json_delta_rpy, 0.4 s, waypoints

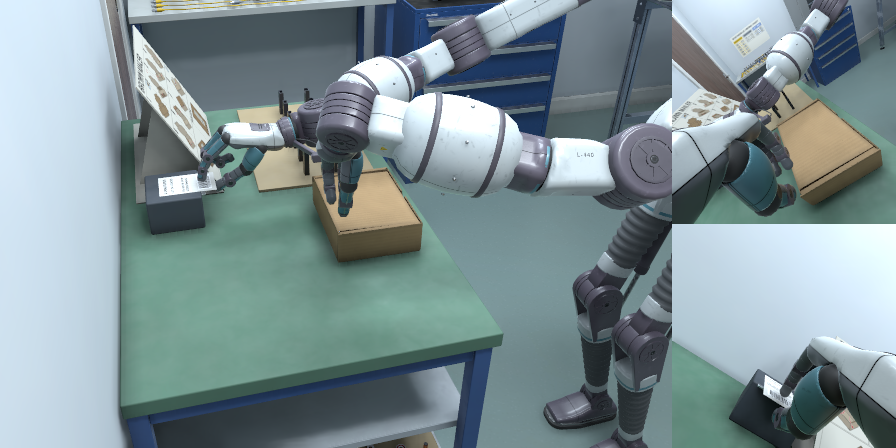R 1031 -157 962, 67 -1 -74, 74 0 67, 8, tips 21 38 153, 23 79 155, 9 54 93. L 823 85 1018, 0 -3 -100, 3 100 -3, 22, tips 22 -37 153, 33 -79 155, 9 -79 154. Base. Camera 1107 1102 1656, -22 -81 -55, -96 26 0

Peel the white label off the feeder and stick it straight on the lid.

{"right": {"position": {"x": 0.0, "y": 0.0, "z": 0.1}, "grip": 0.00, "thumb": {"thumb_x": -0.1, "thumb_y": 6.4, "thumb_z": 0.1}, "index": {"index_x": 0.4, "index_y": -6.3, "index_z": 0.0}, "middle": {"middle_x": -0.4, "middle_y": 0.1, "middle_z": -0.6}}, "left": {"thumb": {"thumb_x": 0.2, "thumb_y": -0.1, "thumb_z": 0.2}, "index": {"index_x": -0.1, "index_y": -0.4, "index_z": 0.2}, "middle": {"middle_x": 0.0, "middle_y": -0.2, "middle_z": 0.1}}}
